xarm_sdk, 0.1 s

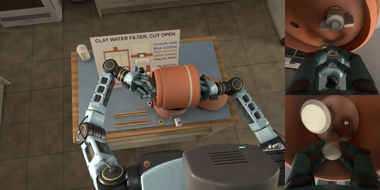R 390 -61 1090, -7 99 14, -38 10 -92, 33, tips 19 -25 131, 19 25 131, -19 24 130, -19 -23 130. L 400 78 1121, -64 -74 17, 38 -12 92, 0, tips 19 6 129, 19 -5 129, -19 -5 129, -19 5 129. Base. Camera 116 150 1941, 32 -3 -95, -11 -99 0
right.set_servo_cartesian([390.2, -61.3, 1089.9, -81.5, 21.5, 7.4])
right.set_gripper_position(252)
right.move_thumb(18.7, -24.6, 130.6)
right.move_index(18.6, 24.7, 130.6)
right.move_middle(-18.6, 23.6, 130.2)
right.move_ring(-18.6, -23.4, 129.6)
left.set_servo_cartesian([400.1, 77.9, 1121.4, 79.4, 20.9, -44.7])
left.set_gripper_position(0)
left.move_thumb(19.0, 5.8, 128.8)
left.move_index(18.6, -4.7, 129.4)
left.move_middle(-18.6, -4.5, 129.5)
left.move_ring(-18.6, 5.4, 129.3)
base.move(0.0, 0.0, 0.0)

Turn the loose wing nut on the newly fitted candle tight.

right.set_servo_cartesian([391.1, -62.9, 1089.2, -82.0, 21.8, 6.0])
right.set_gripper_position(138)
right.move_thumb(17.8, -2.7, 121.9)
right.move_index(20.6, -10.3, 112.6)
right.move_middle(-16.6, -11.3, 113.3)
right.move_ring(-16.6, 9.3, 114.3)
left.set_servo_cartesian([398.5, 79.1, 1121.9, 78.9, 20.9, -45.5])
left.move_thumb(18.9, -9.8, 119.9)
left.move_index(18.6, 22.0, 111.6)
left.move_middle(-18.6, 21.5, 112.0)
left.move_ring(-18.6, -20.8, 111.9)
base.move(-0.1, -0.1, 0.0)
